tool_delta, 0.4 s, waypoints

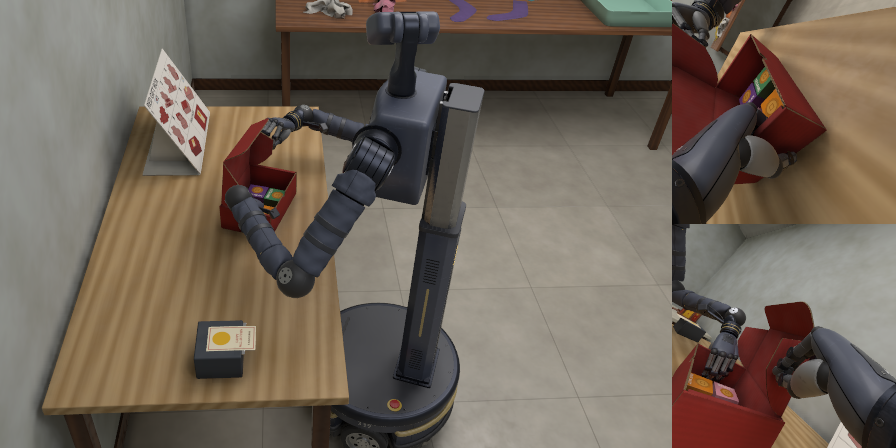R -167 1136 1794, -44 51 -74, -25 -86 -44, 0, tips 12 43 123, 21 49 125, 4 53 125, -13 51 122, -27 53 110. L -202 1271 1553, -14 99 6, -30 2 -95, 3, tips 17 -35 125, 17 -53 125, 5 -54 124, -13 -53 121, -27 -52 109. Base. Camera 2069, 3 62 78, 100 -4 0

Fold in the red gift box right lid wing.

R496519522499474516500t502501499i501500500m500499499l500500500 L499502514499501499497t502467485i503516493m500505498r500503499l500503499 B500500500
